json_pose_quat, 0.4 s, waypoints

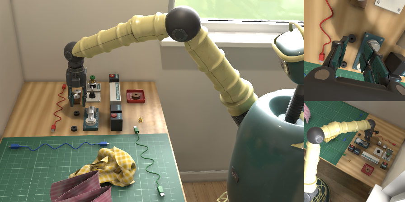R 765 -451 84, 0 1 -100, -100 7 0, 38. Base. Camera 728 769 877, -20 -82 -54, -98 19 7
{"arm": {"position": [0.765, -0.451, 0.084], "rotation": [0.001, -0.682, 0.732, 0.002], "gripper": 0.038}, "base": [0.000, 0.000, 0.000]}

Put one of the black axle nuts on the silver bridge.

{"arm": {"position": [0.776, -0.459, 0.056], "rotation": [0.003, -0.682, 0.732, -0.001]}}
